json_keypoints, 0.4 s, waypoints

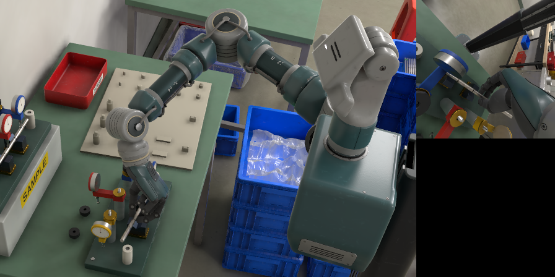R 442 1 95, 24 35 -90, -96 -2 -27, 4, tips 16 35 125, 24 54 125, 6 54 125, -10 43 56, -22 42 51. Base. Camera 115 884 1183, 16 -73 -67, -95 -29 10
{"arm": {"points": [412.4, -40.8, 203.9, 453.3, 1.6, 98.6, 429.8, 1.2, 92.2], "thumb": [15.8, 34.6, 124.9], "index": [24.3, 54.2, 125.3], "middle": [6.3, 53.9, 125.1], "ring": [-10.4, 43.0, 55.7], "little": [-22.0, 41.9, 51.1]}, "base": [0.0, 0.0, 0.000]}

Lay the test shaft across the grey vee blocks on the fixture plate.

{"arm": {"points": [412.0, -60.0, 192.0, 451.1, -19.1, 85.6, 431.9, -20.0, 80.1], "thumb": [17.1, 47.2, 121.2], "index": [22.7, 47.8, 123.0], "middle": [5.7, 47.5, 121.6], "ring": [-10.7, 42.5, 55.9], "little": [-21.3, 41.1, 52.0]}, "base": [0.2, 0.0, 0.000]}
